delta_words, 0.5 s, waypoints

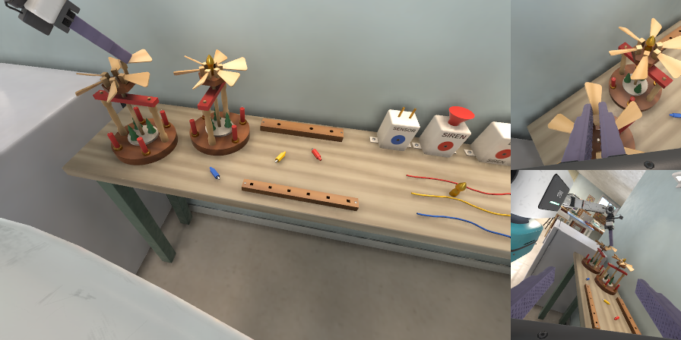R 360 203 41, -87 7 48, 41 -43 80, 128. L -300 219 538, 42 78 46, 74 0 -67, 11. Base. Head 24 49. Camera 466, 0 75 66, 100 0 0

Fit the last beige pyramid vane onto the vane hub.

R right 0 L left 5 down 15 near 1 tipaway 0 close 11 B500500500
